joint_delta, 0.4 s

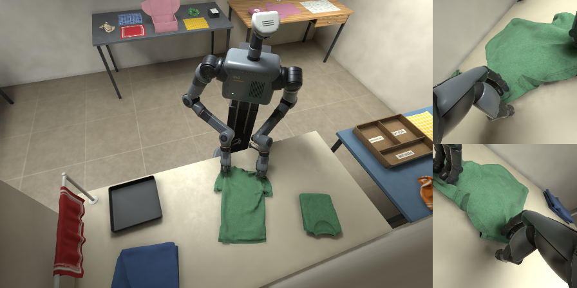R joints -3 30 -63 107 -21 -59 65, 361 -39 23, -4 0 -100, 98 18 -4, 35, tips 16 21 124, 26 72 124, 6 72 125, -15 72 121. L joints -30 17 -34 112 -29 -52 51, 353 164 26, -3 -1 -100, -99 -17 3, 34, tips 17 -21 124, 26 -72 125, 6 -72 125, -15 -72 121. Torso joints 808. Base. Camera 1076 -12 1252, -58 -9 -81, -20 98 4

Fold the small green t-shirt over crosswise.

R467526485530464500522501t500499500i500500500m500500500r500500500 L453512484523463516525499t500501500i500500500m500500500r500500500 B500500500
